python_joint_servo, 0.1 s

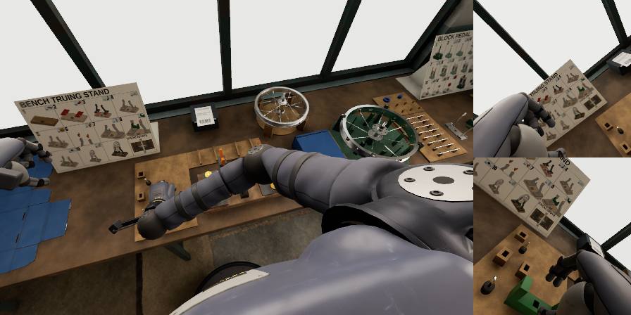R joints 48 0 -102 77 2 -87 110, 478 69 80, 20 -4 -98, 95 -22 21, 38, tips 15 20 124, 23 73 125, 6 73 125, -10 40 66, -21 39 59. L joints 22 40 -9 130 39 -87 20, 504 238 380, 21 -4 -98, -94 25 -21, 21, tips 15 -22 124, 15 -72 125, 7 -43 74, -10 -40 66, -21 -39 59. Torso joints 827. Base. Head -27 57. Camera 113 -32 775, 49 -25 -84, -45 -89 0
right.servo_j([0.837, 0.000, -1.777, 1.352, 0.033, -1.520, 1.927])
right.gripper.move(0.038)
right.move_thumb(0.015, 0.020, 0.124)
right.move_index(0.023, 0.073, 0.125)
right.move_middle(0.006, 0.073, 0.125)
right.move_ring(-0.010, 0.040, 0.066)
right.move_little(-0.021, 0.039, 0.059)
left.servo_j([0.384, 0.699, -0.154, 2.271, 0.688, -1.518, 0.348])
left.gripper.move(0.021)
left.move_thumb(0.015, -0.022, 0.124)
left.move_index(0.015, -0.072, 0.125)
left.move_middle(0.007, -0.043, 0.074)
left.move_ring(-0.010, -0.040, 0.066)
left.move_little(-0.021, -0.039, 0.059)
torso.move(0.827)
base.move(0.000, 0.000, 0.000)
head.move(-0.470, 0.991)

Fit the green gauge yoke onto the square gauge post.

right.servo_j([0.823, -0.008, -1.782, 1.323, 0.021, -1.501, 1.934])
right.move_middle(0.006, 0.074, 0.126)
right.move_little(-0.021, 0.039, 0.060)
left.gripper.move(0.020)
head.move(-0.468, 0.991)
